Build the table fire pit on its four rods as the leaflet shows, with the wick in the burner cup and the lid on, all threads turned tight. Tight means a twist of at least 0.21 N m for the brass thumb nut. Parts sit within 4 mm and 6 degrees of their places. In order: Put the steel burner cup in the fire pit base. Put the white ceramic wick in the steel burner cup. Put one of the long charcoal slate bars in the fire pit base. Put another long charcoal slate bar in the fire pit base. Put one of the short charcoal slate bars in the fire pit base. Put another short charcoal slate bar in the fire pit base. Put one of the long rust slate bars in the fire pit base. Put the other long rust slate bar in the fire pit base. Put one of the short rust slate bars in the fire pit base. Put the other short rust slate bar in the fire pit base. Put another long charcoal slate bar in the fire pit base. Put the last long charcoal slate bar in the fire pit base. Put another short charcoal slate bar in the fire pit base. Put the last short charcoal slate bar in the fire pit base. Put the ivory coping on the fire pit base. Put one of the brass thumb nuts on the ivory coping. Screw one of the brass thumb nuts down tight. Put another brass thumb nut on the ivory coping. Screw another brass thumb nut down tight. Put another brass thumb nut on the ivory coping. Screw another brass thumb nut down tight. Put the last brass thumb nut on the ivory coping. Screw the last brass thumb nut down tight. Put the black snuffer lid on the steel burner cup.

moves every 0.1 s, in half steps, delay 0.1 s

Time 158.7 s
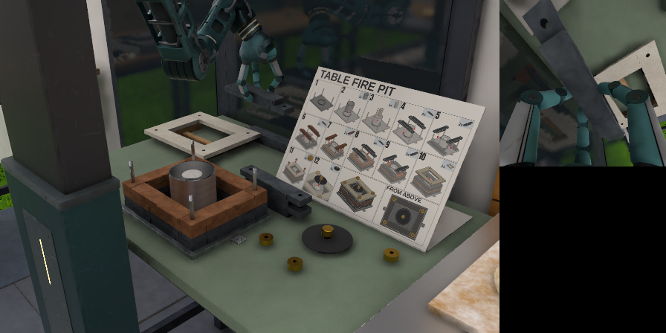C526 R509609589506600504407504536040t500476651i531518653m479512650e468571533

Rm510496496 B460500510
Rm510496496 B449499512
R493492493i480489492m510496496 B441499515
Rm510496496 B436499515
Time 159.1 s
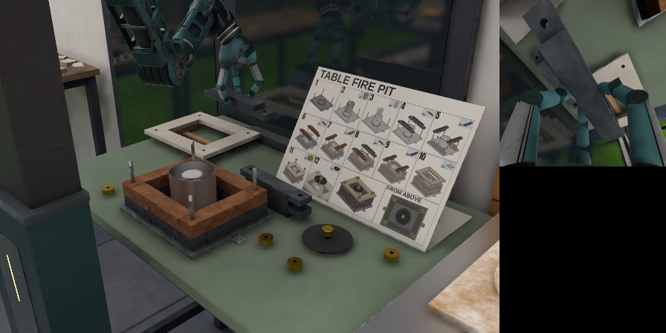C526 R493609578505600505406504533040t500476651i531518653m479512650e456571523

Rm510497496 B433499514
Rm510497496 B431499515
Rm510497496 B432499515
Ri480489492m510497496 B436499514
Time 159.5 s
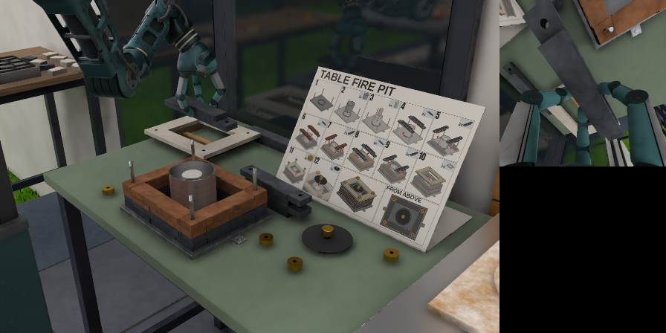C526 R469609560505600505404504529040t500476651i531518653m479512650e435571504

Ri480489492m510497496 B441499513
R501496501500500503500t500506498i480489492m510497496 B448499511
Ri480489492m510497496 B458499509
Ri480489492m510497496 B469500506
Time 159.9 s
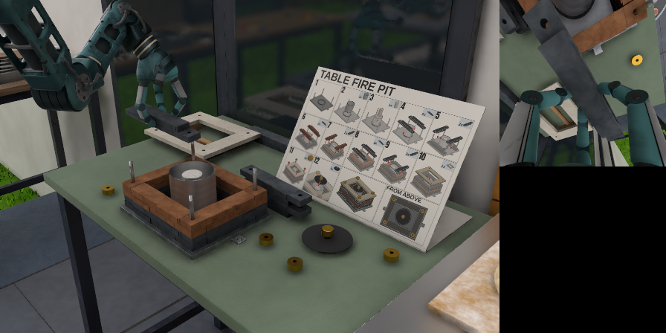C526 R449609544505600506403503525040t500476651i531518653m479512650e417571486

Ri480489492m510497496 B481500503
Ri480489492m510497496
Ri480489492m510498496
Ri480489492m510498496
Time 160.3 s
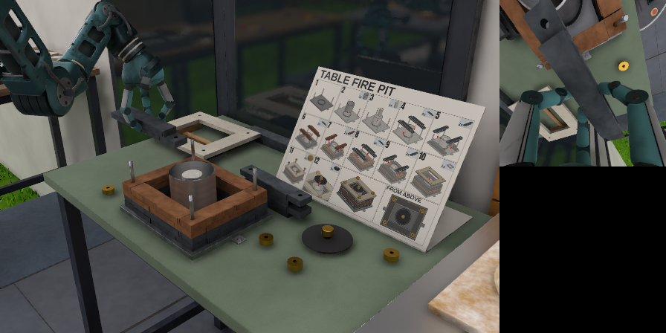C526 R444609539504600506403503524040t500476651i531518653m479512650e410571479

R501498502i480489492m510498496
Ri480489492m510498496
Ri480489492m510498496
Ri480489492m511498496
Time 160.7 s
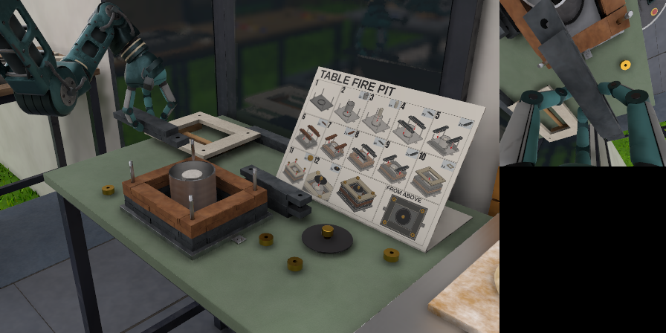C526 R445609540504600505403503524040t500476651i531518653m479512650e411571479

Ri480489492m511498496
Ri480489492m511498496
Ri480489492m511499496
Ri480489492m511499496
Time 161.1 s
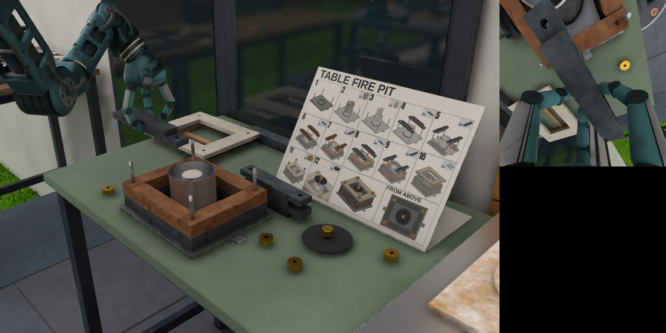C526 R445609540504600505403503524040t500476651i531518653m479512650e410571479

R504494480m511499496
R516494454m511499496
R530496427500502500500m511499496
R541498409m511499496
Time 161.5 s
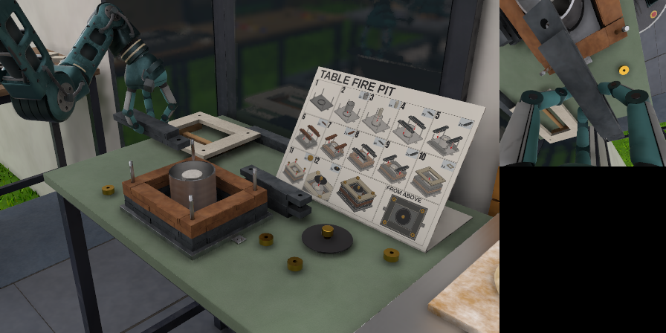C526 R447609534504600506403503524040t500476651i531518653m479512650e411573476

R541496401498504501500i480489492m511499497
R539496398t500505498i480489492m511499497
R530496397m511499496
R523498395499504498500m511499496
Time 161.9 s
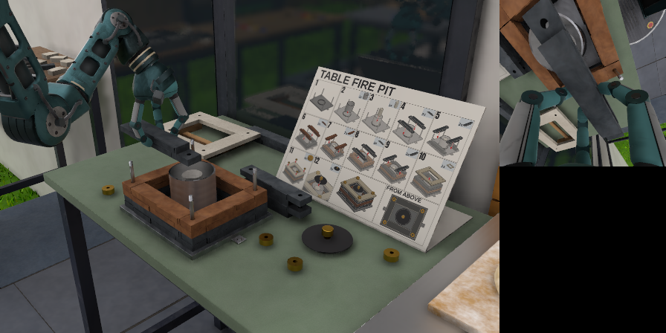C526 R455609514504600506404502526040t500476651i531518653m479512651e411578462

R514498400m511499496
R508500408m511499496
R504508431498502501500i480489492m510499496
R501518455m510499496
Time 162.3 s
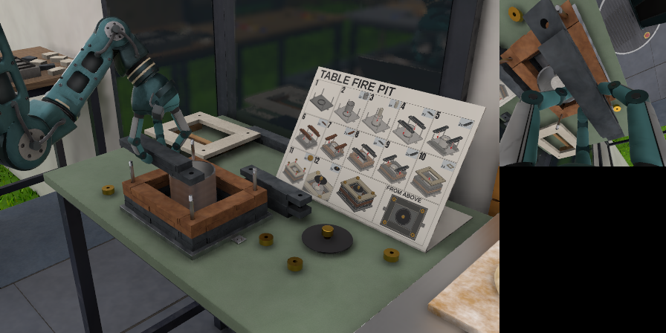C526 R458609496504600506404503528040t500476651i531518653m479512651e407582448

R500518479m510500496
R499508493i479489491m510500496
Ri480489492m510500497
Rm510500497
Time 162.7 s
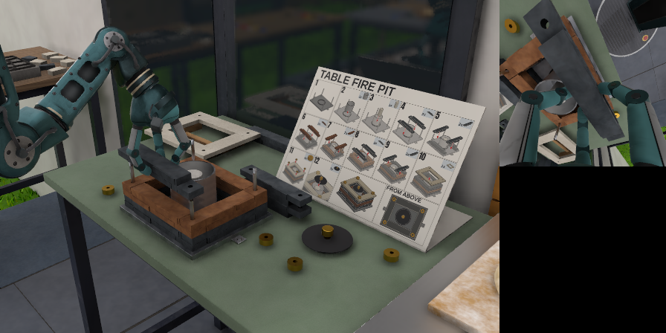C526 R458613490504600505404502529040t500476651i531518653m479512650e404583442

R499496498i480489492m510500497
R500498500497500500500m511500497
R501498502494500500500m511500497
R500498503493500501500m511500497
